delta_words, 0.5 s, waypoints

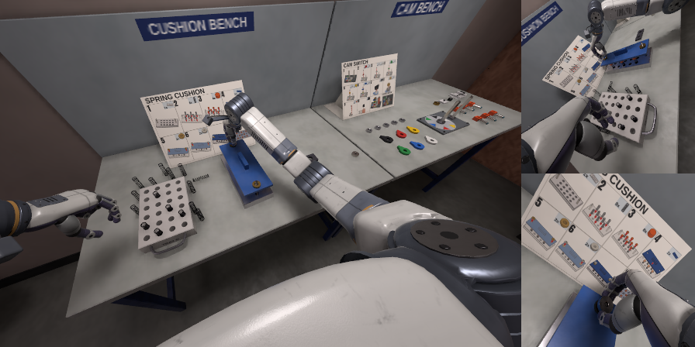R -122 472 591, 0 100 0, -41 0 91, 24, tips 15 28 124, 24 66 125, 6 67 125, -10 42 56, -22 42 51. L -371 394 175, 0 100 -1, -36 0 -93, 25, tips 15 -27 124, 24 -67 125, 6 -67 126, -10 -40 66, -21 -39 59. Base. Camera 587, 0 76 65, 100 0 0

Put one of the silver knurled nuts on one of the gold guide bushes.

R right 0 open 10t500494500i500506500m500506500r500500500l500500500 L right 0 open 1t500500500i500500500r500500500l500500499 B500500500
